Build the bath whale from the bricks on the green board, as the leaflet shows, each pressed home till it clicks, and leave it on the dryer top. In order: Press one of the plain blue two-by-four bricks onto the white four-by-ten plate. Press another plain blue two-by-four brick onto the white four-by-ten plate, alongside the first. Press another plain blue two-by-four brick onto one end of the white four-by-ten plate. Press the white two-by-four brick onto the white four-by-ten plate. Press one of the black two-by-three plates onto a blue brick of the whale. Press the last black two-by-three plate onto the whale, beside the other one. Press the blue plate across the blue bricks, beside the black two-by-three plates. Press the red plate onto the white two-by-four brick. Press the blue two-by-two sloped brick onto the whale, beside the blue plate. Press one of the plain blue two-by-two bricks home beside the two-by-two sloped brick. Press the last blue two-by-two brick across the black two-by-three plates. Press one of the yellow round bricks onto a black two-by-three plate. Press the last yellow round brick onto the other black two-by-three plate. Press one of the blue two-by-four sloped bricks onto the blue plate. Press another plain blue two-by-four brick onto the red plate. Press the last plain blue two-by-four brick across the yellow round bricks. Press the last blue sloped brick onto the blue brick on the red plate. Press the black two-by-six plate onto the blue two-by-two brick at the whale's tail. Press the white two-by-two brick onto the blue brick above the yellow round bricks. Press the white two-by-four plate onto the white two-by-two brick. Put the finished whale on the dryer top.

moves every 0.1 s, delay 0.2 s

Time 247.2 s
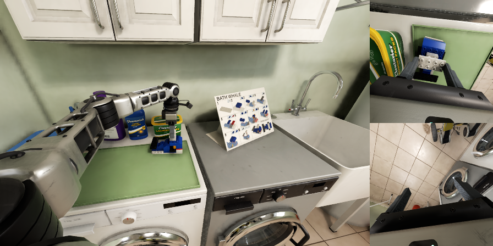C529 R594564231500600500420500560110e608514160 L487594391500600500502500400063e442539335 E536529

L500501500
hold
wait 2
L500501500
L500504500
L500508500
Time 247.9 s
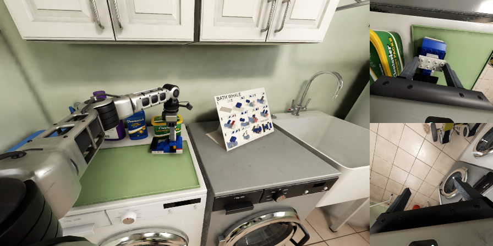C529 R594564231500600500420500560110e608514160 L487595391500600500502500400063e442540335 E536529

L500511500
L500512500
L500509500
L500505500
L500502500
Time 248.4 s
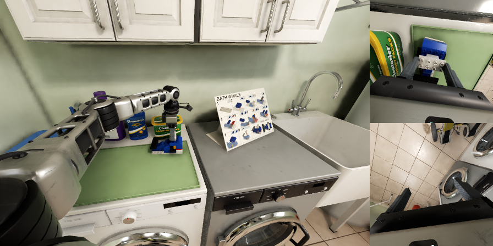C529 R594564231500600500420500560110e608514160 L487596392500600501502501400063e443541335 E536529

L500501500
hold
hold
L500501500500501500510
L500501500500501500506
hold
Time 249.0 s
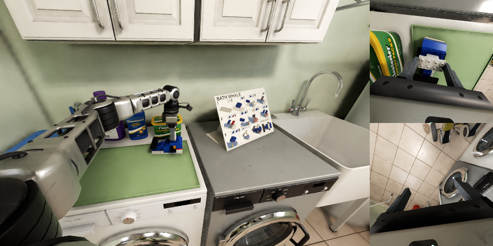C529 R594564231500600500420500560110e608514160 L487596392500600500502500400063e443541335 E536529

hold
hold
hold
hold
hold
hold
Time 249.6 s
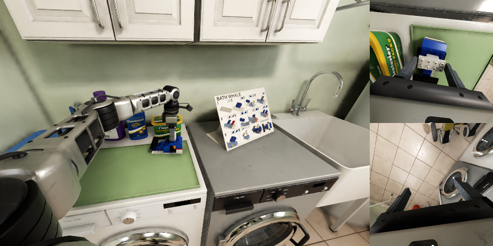C529 R594564231500600500420500560110e608514160 L487596391500600500501500400069e442541335 E536529

hold
L499489500
L498477500
L492467500
L486468500500500500513
L482493500e488495498
L483523499e486505497
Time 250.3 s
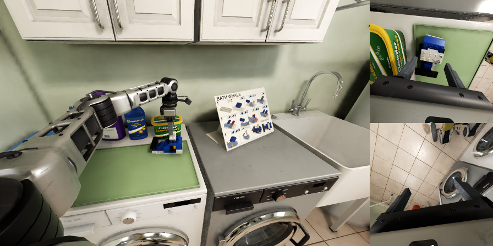C529 R594564231500600500420500560110e608514160 L485586391500600500501500400074e441538334 E536529

L489541499e490511497
L495543500e497514499
L499534500e501513500
L500525500
L500513500
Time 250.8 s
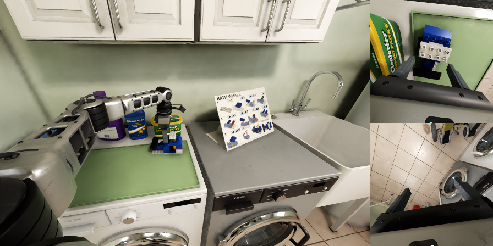C529 R594564231500600500420500560110e608514160 L479598391500600500501500400082e436540333 E536529

L500505500
hold
hold
L500508500
L500516500
L500520500
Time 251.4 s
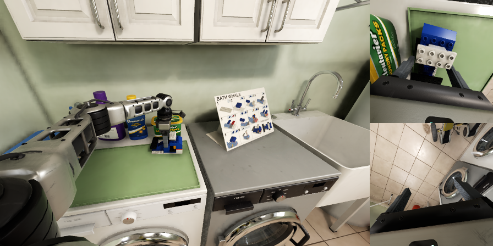C529 R594564231500600500420500560110e608514160 L479605391500600500501500400082e437543333 E536529

L500517500
L500511500500501500500
L500505500
hold
hold
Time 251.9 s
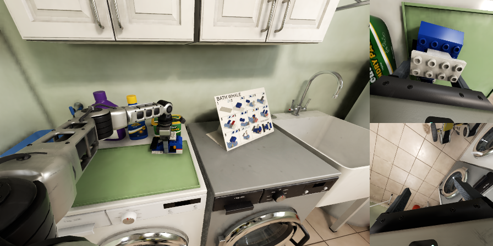C529 R594564231500600500420500560110e608514160 L479613391500600500500500400082e438547333 E536529

hold
L500500500500500500460
L500500500500500500460
L500500500500500500460
L500500500500500500490
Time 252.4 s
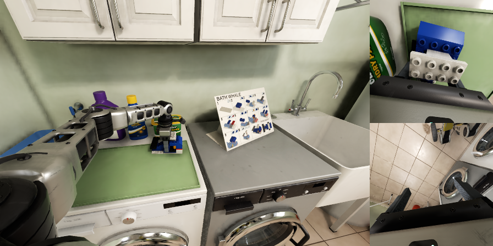C529 R594564231500600500420500560110e608514160 L479613391500600500500500400063e438547333 E536529

L500500500500500500490
L500500500500500500490
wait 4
L503488499500503500500
L506478498500506500500
L511478495500512500500
L515486493500516500500
L517493492500519500500
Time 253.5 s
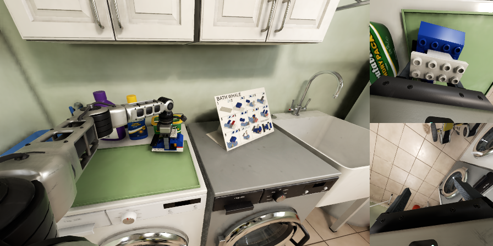C529 R594564231500600500420500560110e608514160 L480608391500600500494500400063e438545333 E536529

L517496492500519500500
L517498492500519500500e506497502
L518499492499518500500e507496501
L518500492499518499500
L517500492500519499500
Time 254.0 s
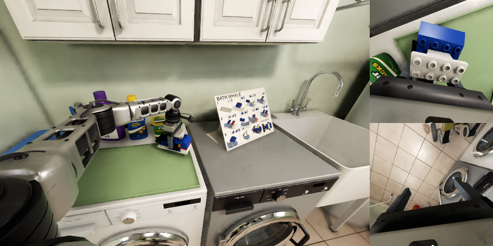C529 R594564231500600500420500560110e608514160 L488605387500600500463500407063e440544334 E536529

L516500492500519500500
L517499492500519500500
L517499492500518500500
L517500491500518500500
L517500491500518500500
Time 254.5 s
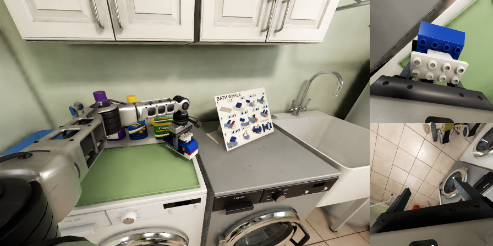C529 R594564231500600500420500560110e608514160 L498605382500600500431500428063e444544335 E536529

L517499492500519500500
L517499492500519500500
L516499492500519500500
L517500492500518500500
L517500492500518500500
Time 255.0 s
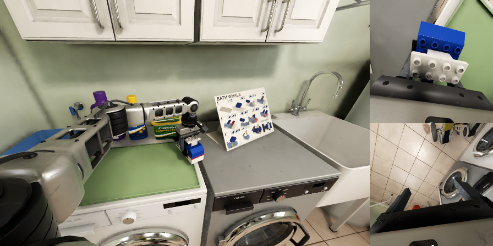C529 R594564231500600500420500560110e608514160 L506605378500600500412500452063e449544335 E536529

L517500492500519500500e511498501
L516499492500519499500e511497502
L517499492500518499500e511499501
L517499492500518500500e511501500
L517499492500519500500e514499501
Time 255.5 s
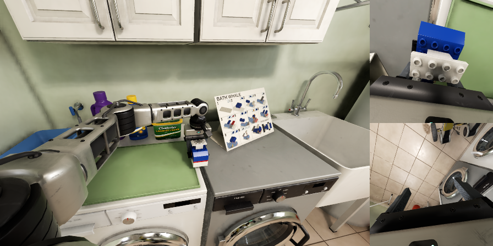C529 R594564231500600500420500560110e608514160 L516605373500600500401500489063e454544336 E536529

L517499493500519500500
L517499492500518500500
L516500492500518500500
L516500492500519500500
L517500492500519500500
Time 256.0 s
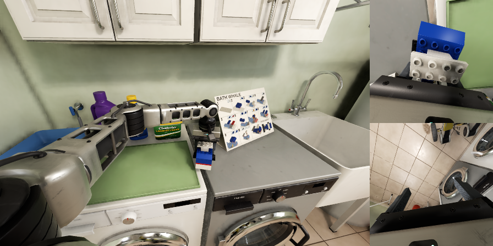C529 R594565231500600500420500560110e608514160 L524605369500600500402500520063e461544336 E536529

L517499492500518500500
L517499492500518500500
L517499492500519500500
L517499492500519500500
L517499492500518500500
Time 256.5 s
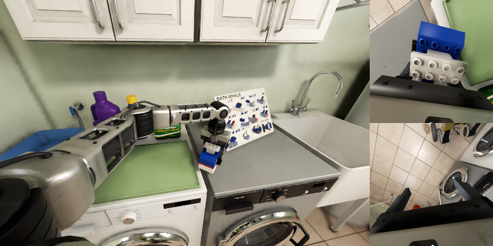C529 R594565231500600500420500560110e608514160 L534605364500600500416500555063e468545335 E536529

L517499492500518500500
L517500492500519500500
L517500492500519500500e514497496
L517500492500518500500e515496496
L517499492500518500500
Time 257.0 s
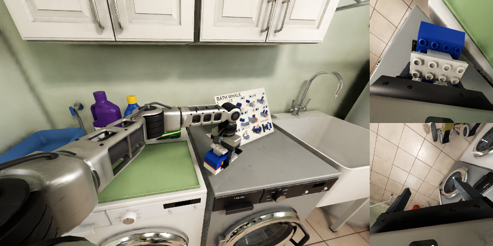C529 R594565231500600500420500560110e608514160 L543605360500600500441500580063e476545333 E536529

L516500492500519500500
L516501492500519500500
L516506492500517500500
L515511493500516500500
L510517495500511500500
